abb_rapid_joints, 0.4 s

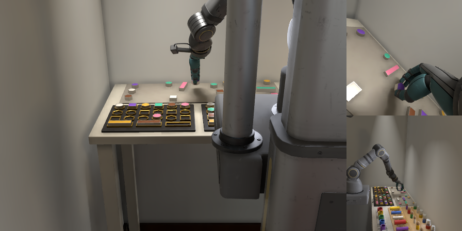R joints -3 42 37 111 81 -37 -70, 476 240 54, 0 0 -100, 100 5 0, 19, tips 13 25 105, 18 56 105, 3 55 106. Torso joints 501. Base. Camera -618 224 430, 91 7 -42, 7 -100 -2
MoveAbsJ [-3.0,41.6,37.2,110.9,80.7,-36.9,-69.7], vmax, fine, tool0;
g_MoveTo 18.7;
Set_thumb [13.3,24.5,104.5];
Set_index [18.0,56.3,105.0];
Set_middle [3.0,55.4,105.6];
Set_torso [501.4];
Set_base [0.0,0.0,0.0];

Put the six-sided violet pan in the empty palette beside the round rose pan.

MoveAbsJ [-4.5,33.2,43.5,128.4,67.9,-33.7,-59.7], vmax, fine, tool0;
g_MoveTo 3.3;
Set_thumb [13.4,32.0,102.5];
Set_index [17.8,52.3,104.0];
Set_middle [3.2,51.5,104.5];
Set_base [-0.1,0.1,0.0];
